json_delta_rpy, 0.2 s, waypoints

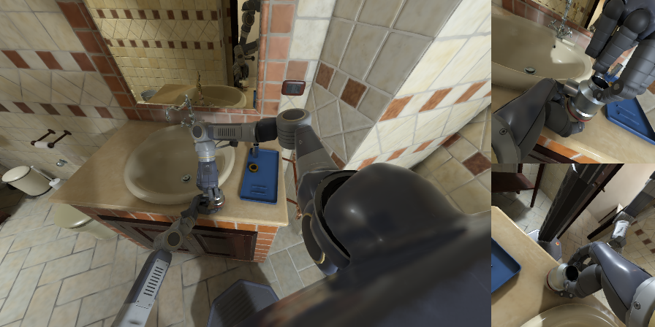R 455 -147 113, 0 0 -100, -87 49 0, 32, tips 15 22 124, 24 68 125, 6 70 125, -10 40 61, -21 39 55. L 459 -135 28, -11 -86 -50, -99 13 0, 33, tips 15 -13 124, 15 -78 125, 7 -45 63, -10 -43 56, -22 -42 51. Base. Head -35 48. Camera 99 -46 670, 55 -38 -75, -57 -82 0

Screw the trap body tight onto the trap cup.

{"right": {"position": {"x": 0.2, "y": -0.2, "z": -1.1}, "rotation": {"roll": -0.2, "pitch": -0.4, "yaw": -30.0}, "grip": 0.18, "thumb": {"thumb_x": 3.0, "thumb_y": 26.0, "thumb_z": -7.7}, "index": {"index_x": -1.8, "index_y": -11.5, "index_z": -3.0}, "middle": {"middle_x": -0.2, "middle_y": -13.7, "middle_z": -4.5}, "ring": {"ring_x": 0.0, "ring_y": 0.1, "ring_z": -2.1}, "little": {"little_x": 0.0, "little_y": 0.5, "little_z": -2.0}}, "left": {"position": {"x": -0.3, "y": -0.1, "z": 0.1}, "rotation": {"roll": 0.0, "pitch": 0.1, "yaw": 0.0}, "grip": 0.19, "thumb": {"thumb_x": 3.3, "thumb_y": -32.3, "thumb_z": -7.9}, "index": {"index_x": 4.2, "index_y": 31.5, "index_z": -9.1}, "middle": {"middle_x": 0.0, "middle_y": -0.1, "middle_z": 0.0}, "ring": {"ring_x": -0.1, "ring_y": -0.3, "ring_z": -0.2}, "little": {"little_x": 0.4, "little_y": 0.0, "little_z": 0.1}}, "base": {"forward": -0.1, "left": 0.2, "turn_left": 0.0}}
